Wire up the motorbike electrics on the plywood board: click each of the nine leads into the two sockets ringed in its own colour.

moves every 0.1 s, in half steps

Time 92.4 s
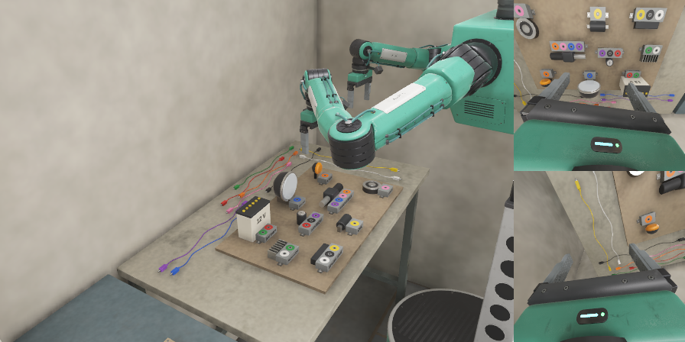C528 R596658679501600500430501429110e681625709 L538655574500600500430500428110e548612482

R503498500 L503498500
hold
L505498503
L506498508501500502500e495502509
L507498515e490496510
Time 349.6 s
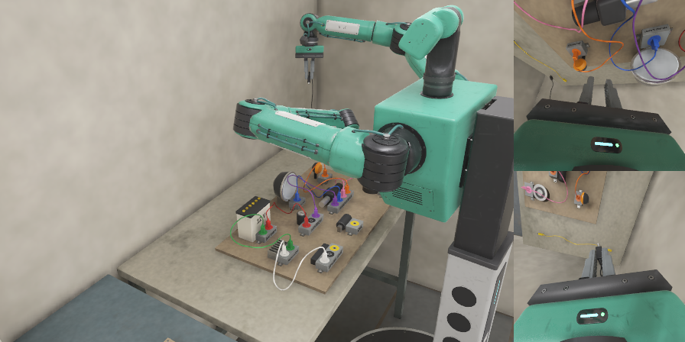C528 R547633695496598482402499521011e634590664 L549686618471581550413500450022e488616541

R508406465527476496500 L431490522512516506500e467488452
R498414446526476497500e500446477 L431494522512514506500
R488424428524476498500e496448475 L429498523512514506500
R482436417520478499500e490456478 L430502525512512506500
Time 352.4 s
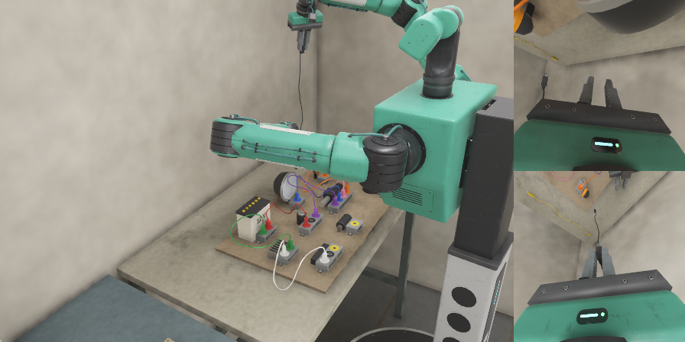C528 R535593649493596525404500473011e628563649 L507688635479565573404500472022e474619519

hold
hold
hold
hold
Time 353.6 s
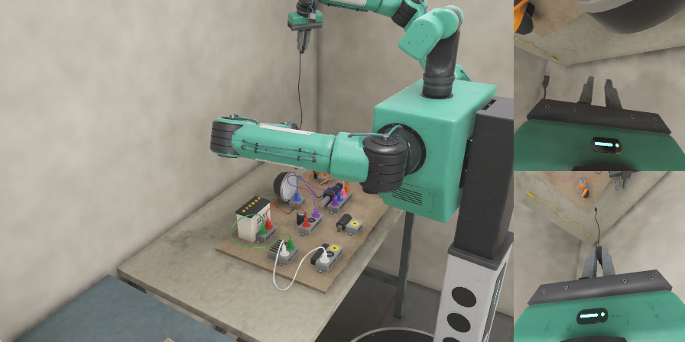C528 R535593649493596525404500473011e628563649 L507688635479565573404500472022e474619519

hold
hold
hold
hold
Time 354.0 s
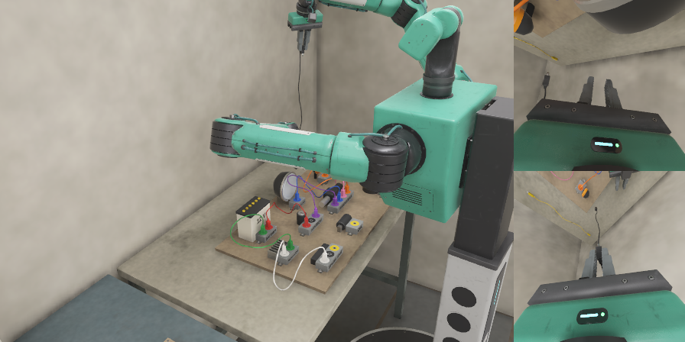C528 R535593649493596525404500473011e628563649 L507688635479565573404500472022e474619519

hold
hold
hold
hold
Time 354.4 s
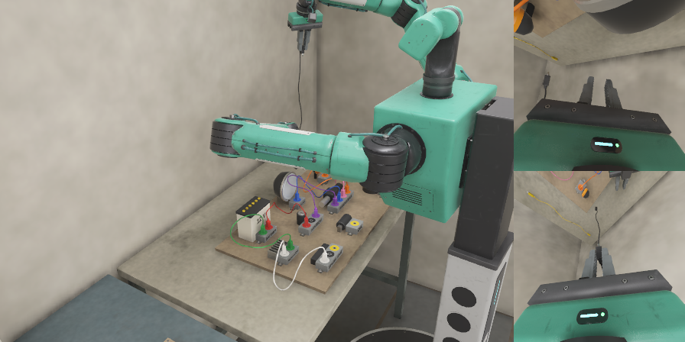C528 R535593649493596525404500473011e628563649 L507688635479565573404500472022e474619519

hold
L517498505497506500520
L534498514492512499500
L550498521488516497500
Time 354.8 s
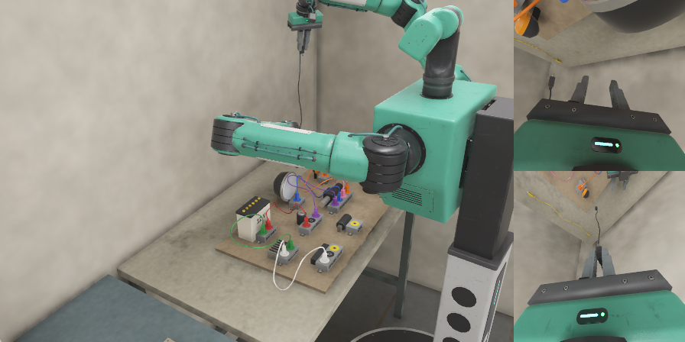C528 R535593649493596525404500473011e628563649 L510688636482567572403500477042e476618522

R503498498 L561498525485520497500e530460550
L571496528482524497500
L572496532480524498500
L565498540480522498500
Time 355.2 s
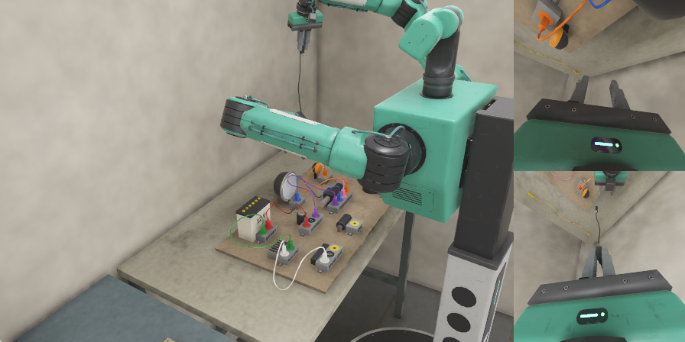C528 R535593649493596525404500473011e628563649 L525688642495576565400500493042e483609533

L553498547486518498500
L533496551492512499500e541496552
L516498546
L505496535500502500500
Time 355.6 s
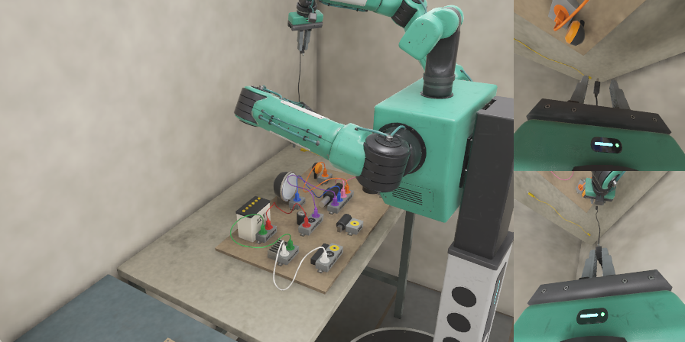C528 R536593649493596525404500473011e628563649 L533688653501581559400500502042e492607544

L502498522
L500496510
hold
hold
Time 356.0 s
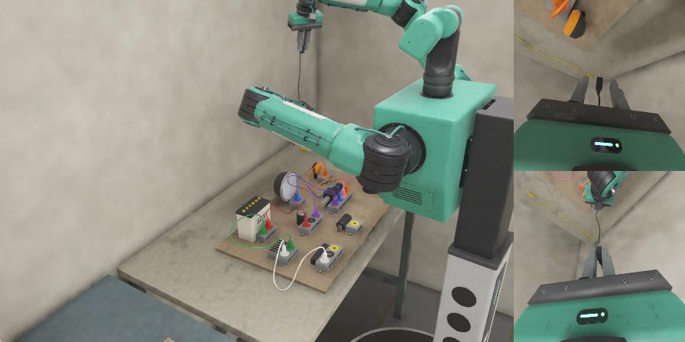C528 R535593649493596525404500473011e628563649 L533688657501581559400500503042e494609546

hold
hold
L499500506500506500494
L500500513498512501482
L500500510500510500500
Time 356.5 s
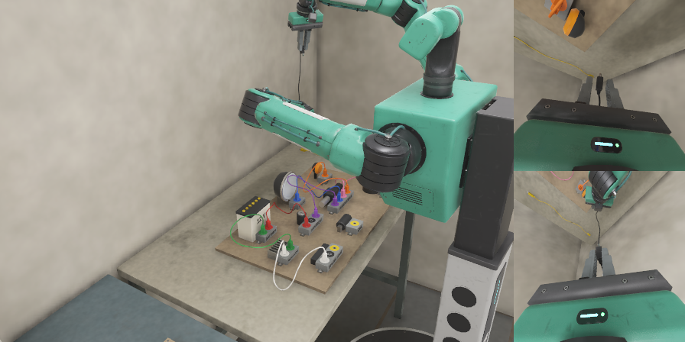C528 R535593649493596525404500473011e628563649 L533688658504581559400500507024e494610547

hold
L499496496500500500500
hold
hold
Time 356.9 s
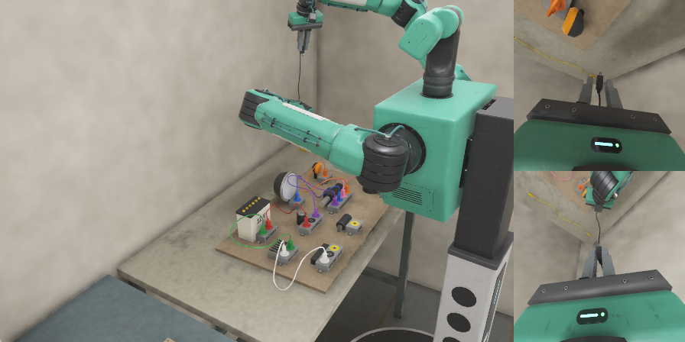C528 R535593649493596525404500473011e628563649 L533688659505581558400500508024e494611547

L500498497500500500476
hold
hold
hold
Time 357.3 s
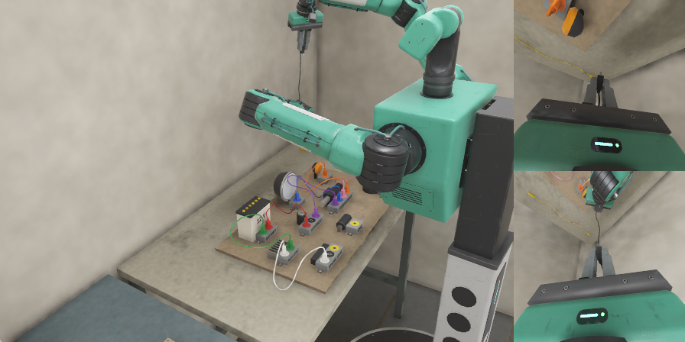C528 R535593649493596525404500473011e628563649 L533688659505581558400500508011e494611547

hold
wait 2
B497501504
B487502514
B473503528
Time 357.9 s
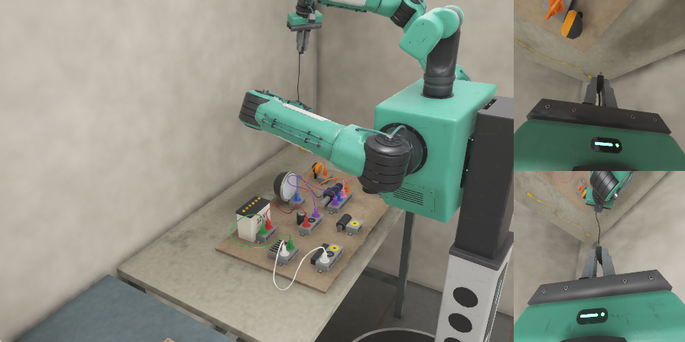C528 R534593647492597525404500471011e627563647 L531689657504581558400500507011e495611543

B460504542
R509490483503500500500 B450505554
R506492488 B442505561
B438505565
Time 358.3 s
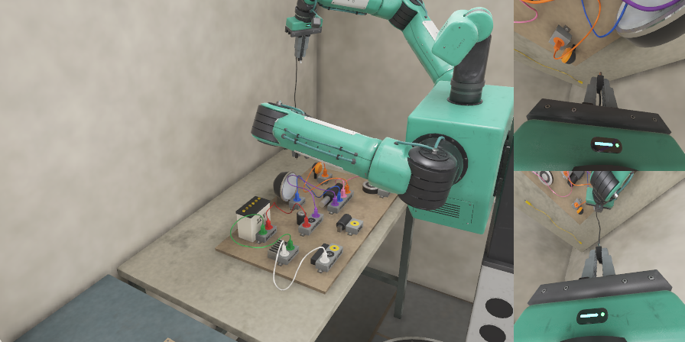C528 R530592617489596524410500457011e622563632 L525688626495581558400500492011e506610509

B439505565
B444504561
B451504553
B461504543
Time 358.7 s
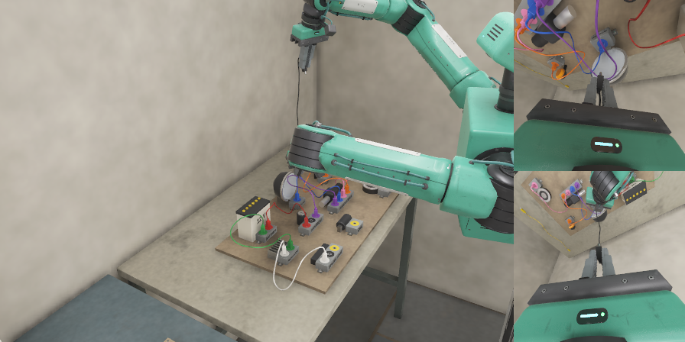C528 R530592585485596522418500443011e617563614 L524688594486581557403500476011e526611473

B473503529
B487501514
hold
hold
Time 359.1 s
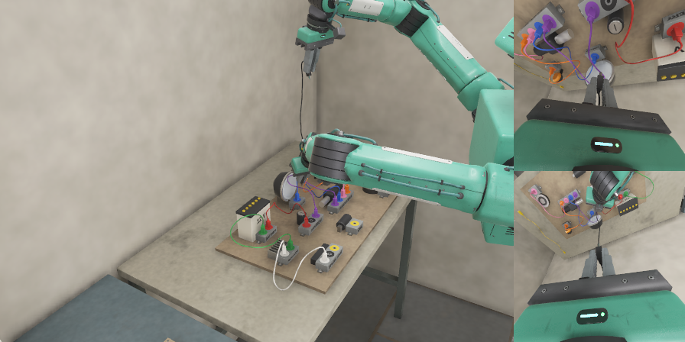C528 R531592572483596521422500437011e616563608 L525688580482581556405500469011e534611463

hold
hold
hold
hold
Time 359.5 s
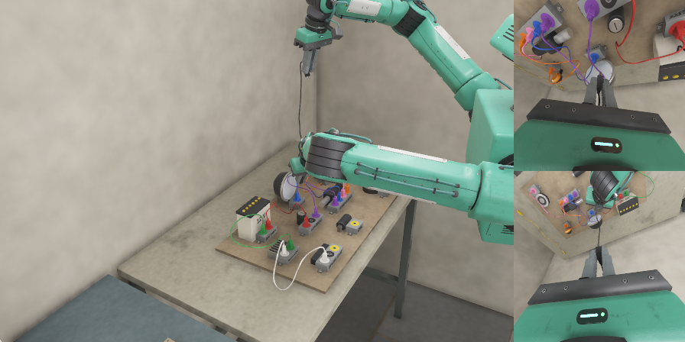C528 R531593573483596521422500437011e617563608 L525688581482581555405500469011e533611463

hold
hold
hold
hold
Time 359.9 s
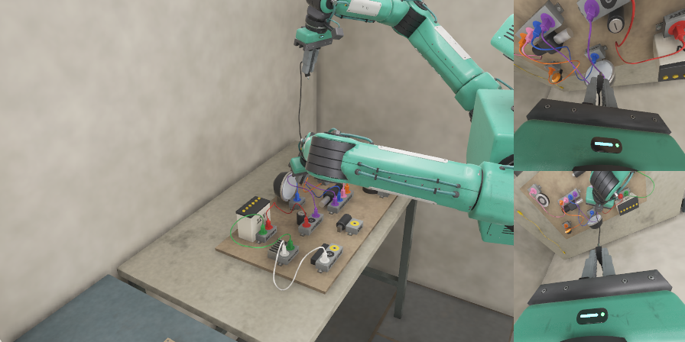C528 R531593573484596521422500437011e617563608 L525688581482581555405500469011e533611463

R498512484501494502500 L507498487501496502500
R488532476502488503500 L509502480503490500500
R478552466504484505500 L512506473503484500500
R472564458505480506500 L514510466503482500500
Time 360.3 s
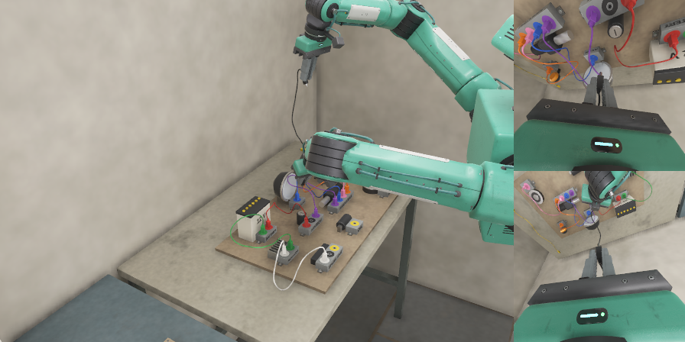C528 R528599569480596521427500432011e614565609 L526689577478580555407500462011e533609461

R468572454506476508500 L517512461504478502500
R467574452506474508500e465524492 L519516457502476503500
R467576449506472508500e463526489 L521528455502474503500
R468576451506472508500e463530489 L519540459504476502500
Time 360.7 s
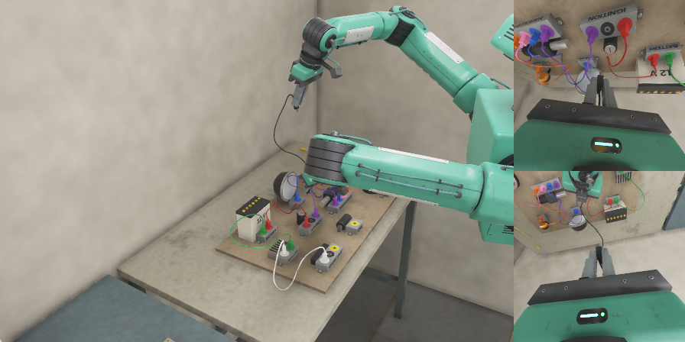C528 R521616560471593521441500419011e607570607 L530693569467579552415500447011e531610457

R467578452503474507500e460534488 L515552468504482502500e495540497
R467574452503474507500 L508556478501488502500e497544502
R471566457503478507500 L506550488e499538506
R477554465503482507500 L505542493500498500500e501534507
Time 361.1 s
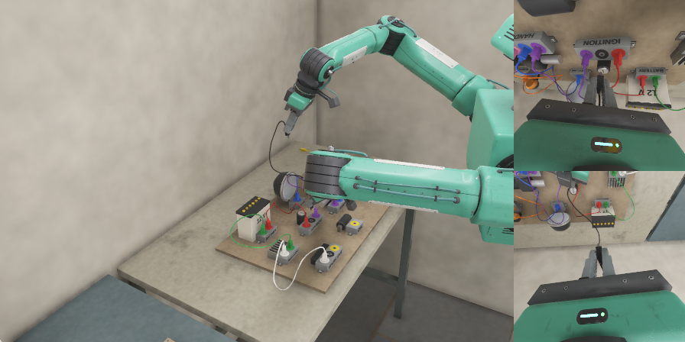C528 R514630551464591518456501410011e600577605 L531703564461578550421500439011e531619457

R486536473502486506500 L503528498
R492522481500490503500 L503516500
R498512491 L503508498
R500502497
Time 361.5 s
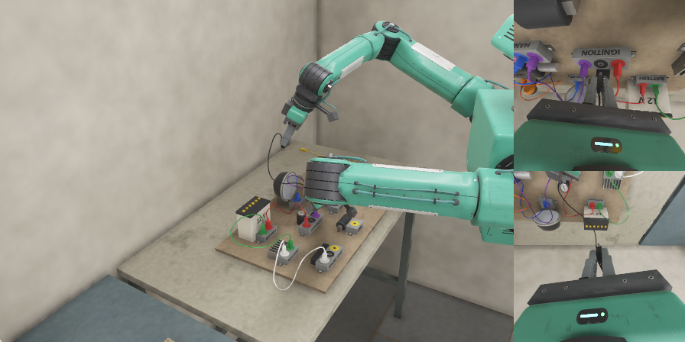C528 R510638547460590516464500407011e597580604 L532709564461577550421500439011e531623458

L502498499
hold
hold
hold
L506510495
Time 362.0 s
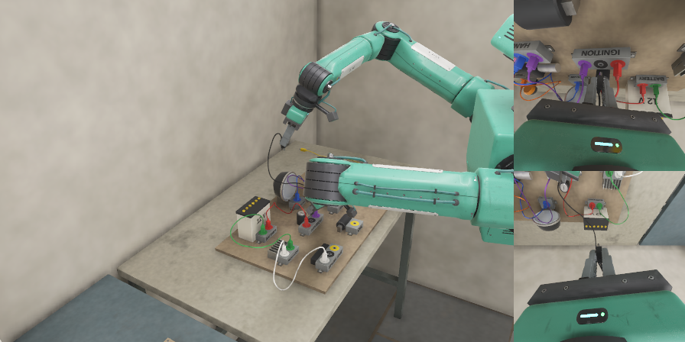C528 R510638547460590516464500407011e597580604 L532710564461577550421500439011e531623458

L509520495
L502524503
L493520511
L495518507
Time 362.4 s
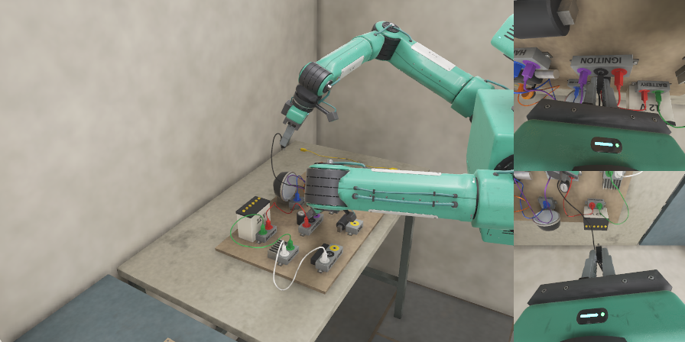C528 R510638547460590516464500407011e597580604 L532715565461578550421500439011e531627459

L502514499e502510506
L502512499e502508506
hold
hold
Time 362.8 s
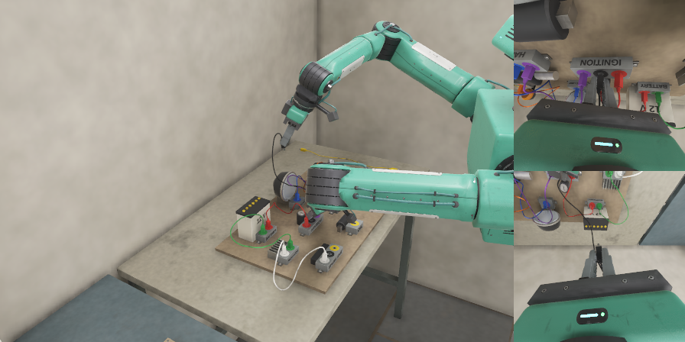C528 R510638546460590516464500407011e597580604 L532715565461577550421500439011e531627460

hold
hold
L502520499
L502530499
L502528499
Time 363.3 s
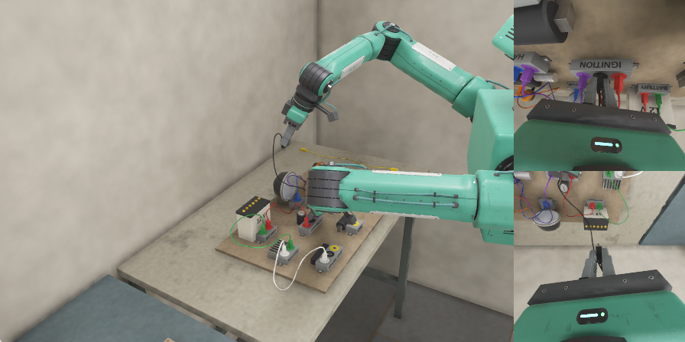C528 R510638546460590516464500407011e597580604 L532717565461577551421500439011e531629460

hold
hold
L502510499
L500498497
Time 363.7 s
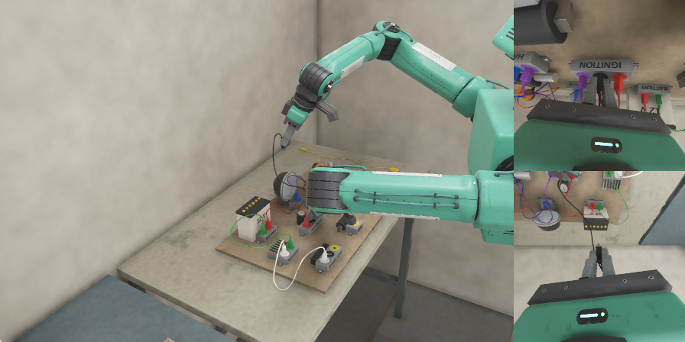C528 R510638546460590516464500407011e597580604 L532717565461577551421500439011e531629459

L500496497
R503496498
L502496499
R503498498501500502500
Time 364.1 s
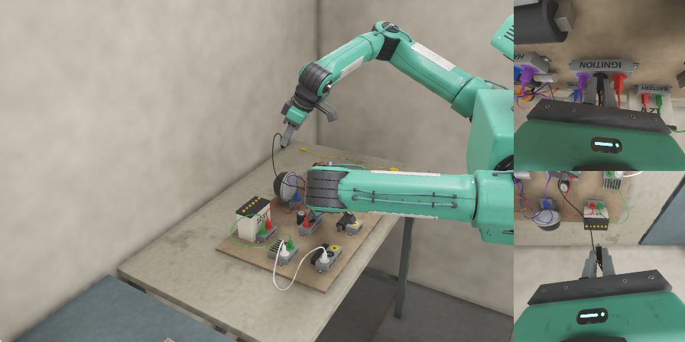C528 R510638547460590516464500407011e597580604 L531717565462578550421500439011e531628459

hold
R503498498
L500496497501500502511
hold
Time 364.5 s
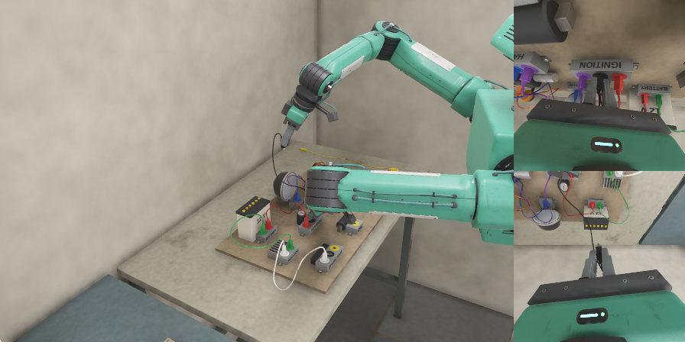C528 R510638547459590516464500407011e597579604 L531717565461578550421500439012e531628459

hold
hold
L505496496
L510480487e497484493
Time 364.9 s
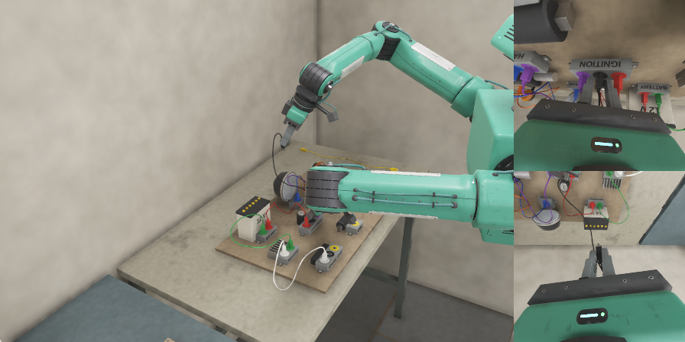C528 R510638547459590516464500407011e597579604 L531716565461577550421500439022e531628459

L514460473e492464481
L511446450498500497500
L506438431495500494500
L495444414492500493500e487440426
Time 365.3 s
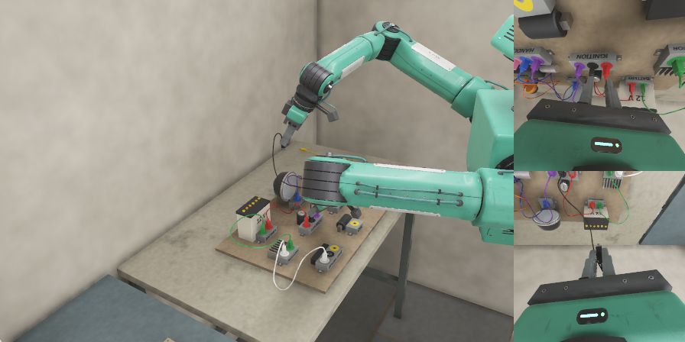C528 R510638547459590516464500407011e597580604 L533704553463579548421500439022e529618451

L486448406489500493500e493432424
L478454402487500490500e497438416
R500502497 L476458399487500490500e503438413
R495518494500500503500 L476462399488500489500e508442414
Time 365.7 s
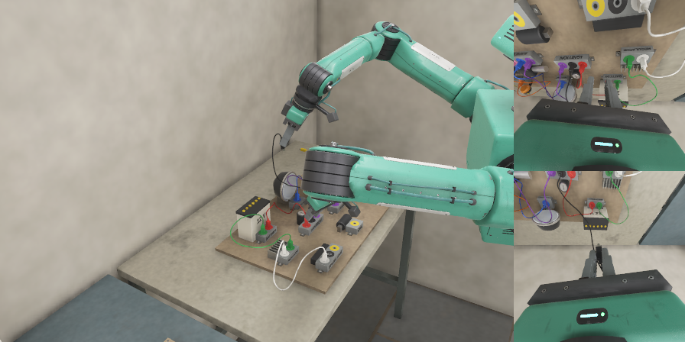C528 R510639546459590516464500407011e597580604 L528695533468585541421500439022e528605433

R490538488501500504500 L473462399490500490500e513448410
R483560482502500506500 L472466397488500492500
R480574475502500506500 L472470397488500492500
R482588471502500509500 L473474396491500492500e523474407
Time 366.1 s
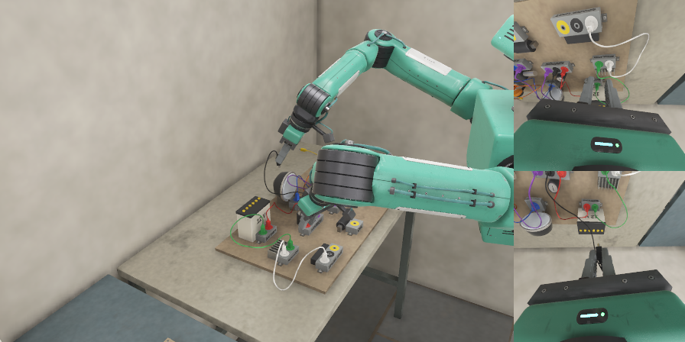C528 R506653542456588517464500407011e592585601 L521688511474590535421500439022e531595413

R490596465502500509500 L472476394492500493500e526486405
R509594460502498509500 L473482396493500495500e526516395
R529590459503498507500 L473486396493500495500e530524397
R550580457503500507500 L475488395493500495500e537520402
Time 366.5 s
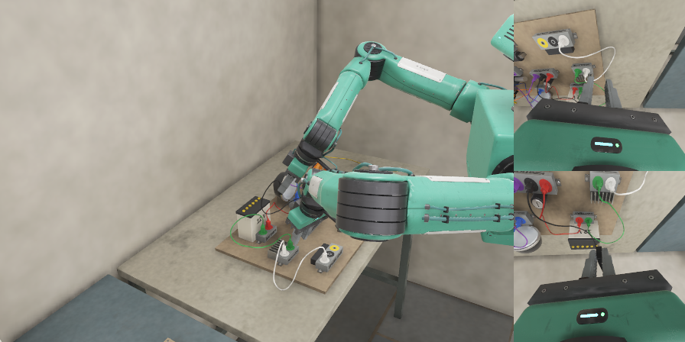C528 R508674534450585519464500407011e584593596 L514685488478593530420501439022e537596390

R569570458502500506500 L474488398495500497500e539534405
R580556459501500504500 L477488411495502497500e536536420
R587550461500500503500 L482492423495500497500
R588550463500500503500 L486492444496500498500
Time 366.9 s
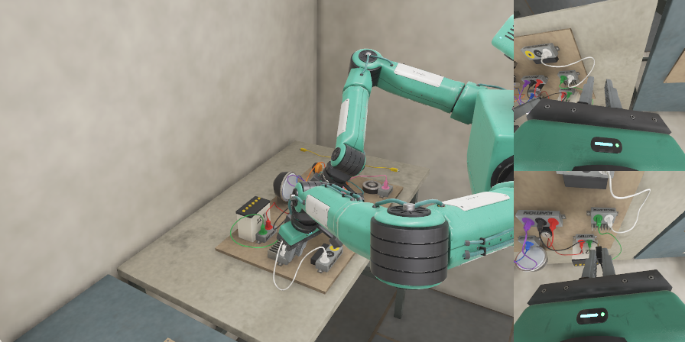C528 R525686524447583520465500406011e580598592 L509683469480594528420501440022e545601371

R588554466 L491494463
R577560469501500502500 L495496484
R566566473
R545566482501500502500
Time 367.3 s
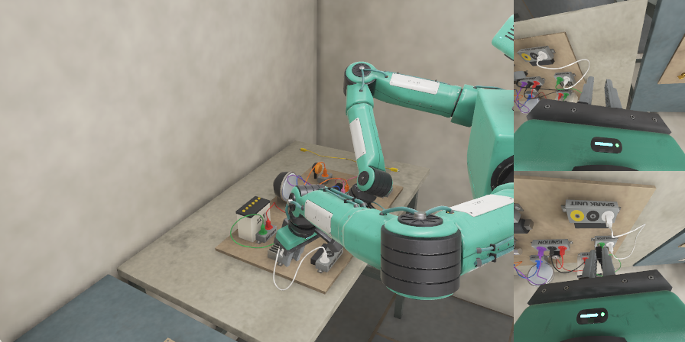C528 R539698518446582520465500406011e575606586 L508682466480594527420501440022e547603367

R527562492
R513546497e490532488
R506528501e495518494
R503514500e498510497
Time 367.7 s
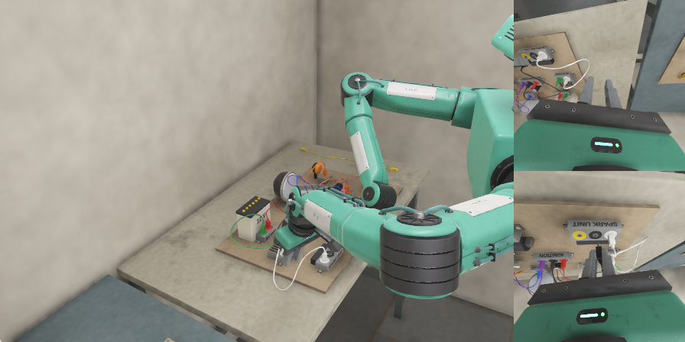C528 R542708516446582521465500406011e573614583 L508682466480594527420501440022e547602367

Re499502498
hold
hold
hold
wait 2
